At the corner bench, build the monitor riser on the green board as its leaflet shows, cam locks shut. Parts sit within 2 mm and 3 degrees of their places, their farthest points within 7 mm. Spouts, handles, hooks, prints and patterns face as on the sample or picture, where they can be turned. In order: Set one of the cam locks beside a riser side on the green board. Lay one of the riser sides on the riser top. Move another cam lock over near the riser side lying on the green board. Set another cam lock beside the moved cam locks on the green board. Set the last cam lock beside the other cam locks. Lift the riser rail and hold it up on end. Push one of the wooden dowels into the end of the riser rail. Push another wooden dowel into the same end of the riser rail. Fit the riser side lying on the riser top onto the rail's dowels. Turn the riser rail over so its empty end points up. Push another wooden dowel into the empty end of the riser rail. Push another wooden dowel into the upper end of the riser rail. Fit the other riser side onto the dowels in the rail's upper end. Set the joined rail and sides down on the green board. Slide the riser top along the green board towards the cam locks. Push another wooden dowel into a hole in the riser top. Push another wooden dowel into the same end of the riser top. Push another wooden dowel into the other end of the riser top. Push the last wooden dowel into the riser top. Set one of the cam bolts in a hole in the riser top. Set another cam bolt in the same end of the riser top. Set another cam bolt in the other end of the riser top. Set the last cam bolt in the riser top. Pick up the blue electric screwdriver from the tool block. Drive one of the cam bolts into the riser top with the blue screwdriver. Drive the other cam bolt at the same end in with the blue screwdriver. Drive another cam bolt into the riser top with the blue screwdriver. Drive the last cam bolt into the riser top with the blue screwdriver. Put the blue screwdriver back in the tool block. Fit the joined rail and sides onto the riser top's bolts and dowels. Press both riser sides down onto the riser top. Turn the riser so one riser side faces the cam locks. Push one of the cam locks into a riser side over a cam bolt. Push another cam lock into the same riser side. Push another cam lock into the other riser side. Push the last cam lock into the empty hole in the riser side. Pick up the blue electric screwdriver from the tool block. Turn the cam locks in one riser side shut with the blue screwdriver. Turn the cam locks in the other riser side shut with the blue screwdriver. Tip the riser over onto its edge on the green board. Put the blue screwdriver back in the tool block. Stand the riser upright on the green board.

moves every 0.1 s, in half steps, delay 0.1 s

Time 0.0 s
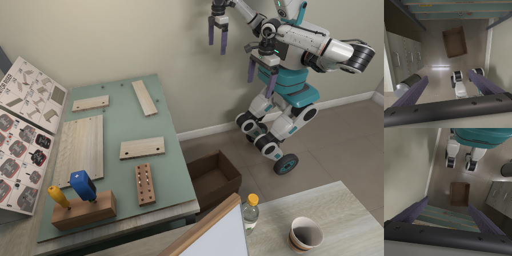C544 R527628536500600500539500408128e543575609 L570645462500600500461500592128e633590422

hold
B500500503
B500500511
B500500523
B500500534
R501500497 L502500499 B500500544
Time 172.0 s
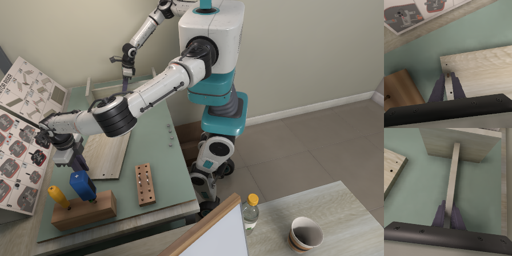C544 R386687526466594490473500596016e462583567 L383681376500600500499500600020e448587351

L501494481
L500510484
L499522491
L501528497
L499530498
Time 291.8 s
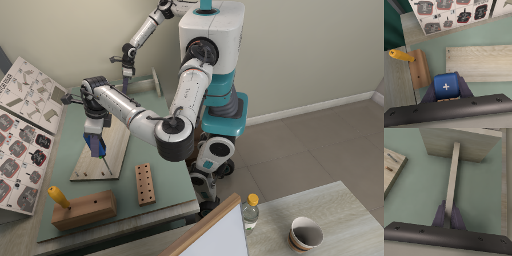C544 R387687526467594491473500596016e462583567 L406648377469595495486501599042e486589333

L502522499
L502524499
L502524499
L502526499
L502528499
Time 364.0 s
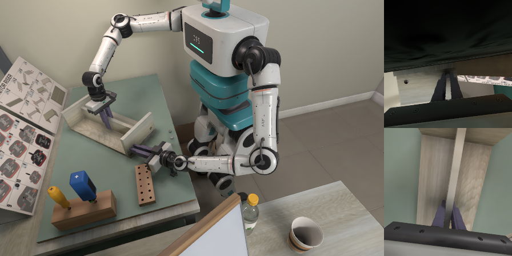C544 R389685448500600500452499412016e414586511 L426680408413517547452499412012e552642359

hold
hold
L500500504502500499512
L499500503
hold
hold
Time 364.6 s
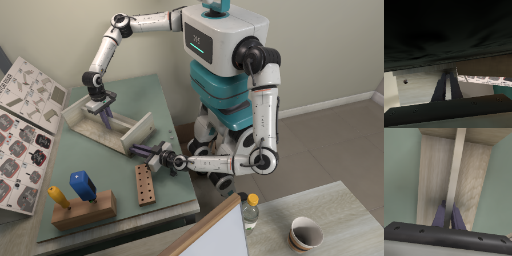C544 R389685448500600500452499412016e414586511 L425681408413517547453500412020e552642359

hold
hold
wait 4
L503500498
L512500493
L517502493500502500500
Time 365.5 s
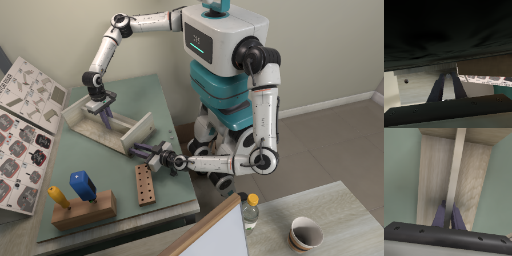C544 R389685448500600500452499412016e414586511 L426680408414517547452500412024e552642359

L519506501500504500500
L517510509500508500500
L512512516500510500500
L501508518500508500500
L489504516
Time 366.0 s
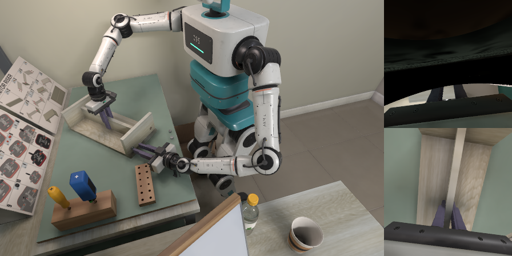C544 R389685448500600500452499412016e414586511 L430682410416517552447500415024e554641358

L485502511
L486500508
L495500503e491496493
L505500497
L522500490501500497505
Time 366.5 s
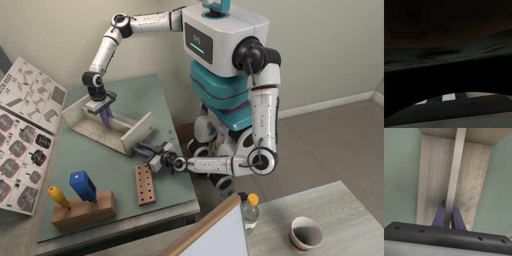C544 R389685448500600500452499412016e414586511 L428683412417517553447500415024e551642358

L540500481503500494500
L544502488512498481500
L535502508524492463500
L528502523531486447500
L525504531537482437500
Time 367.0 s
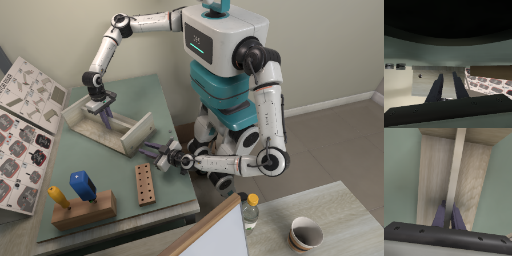C544 R389685448500600500452499412016e414586511 L437683411419528552453522415029e556635351

L525504531540476433500
L527504530537470432500
L528506532535466433500e445452481
L529506534533462434500e452474493
L530504536531460433500e455490503
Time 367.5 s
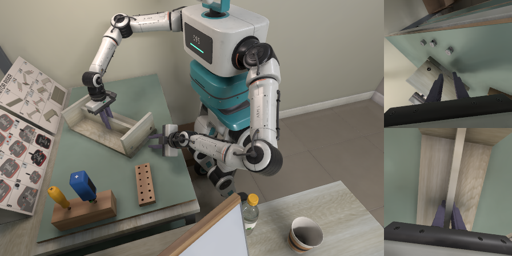C544 R389685448500600500452499412016e414586511 L444684420432557546506567426029e542618341

L529502534527456435500e455502510
L529500534525450439500
L528500532520446440500
L530500531517444442500
L530500531512442445500
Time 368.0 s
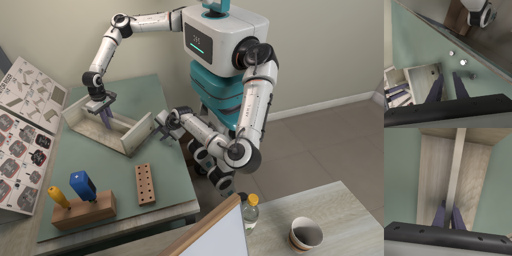C544 R389685448500600500452499412016e414586511 L453684430455581537573557462029e529620344

L530500531508438447500
L529500529505434449500
L531498528501434451500
L530498527497434455500e439516559
L523498524495446464500
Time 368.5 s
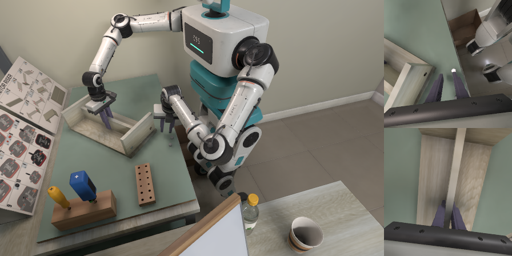C544 R389685448500600500452499412016e414586511 L461683438481596522597514520029e513627357

L516498516495462475500
L510498508496478486500
hold
L500500500
hold
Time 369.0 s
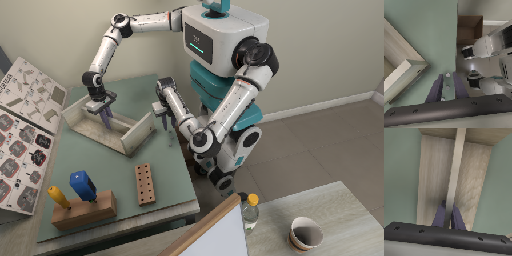C544 R389685448500600500452499412016e414586511 L464683442493598516590500543029e505629366

hold
L500508500
L500516500
L502526499
L502530499500500500470
L500520500
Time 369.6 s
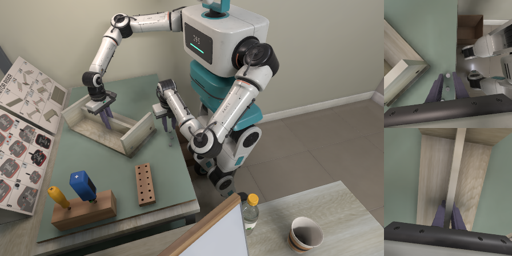C544 R389685448500600500452499412016e414586511 L464686442493598516590500543029e506630366

L500508500
hold
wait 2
L499500498
L499490498
L499476498
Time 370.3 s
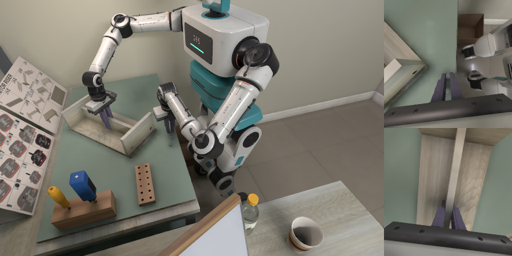C544 R389685448500600500452499412016e414586511 L464689442492598516590500543012e507631366

L498462501500506504500
L496458500502516511500
L492474498503532521500
L486492496505548532500
L484502496503558540500
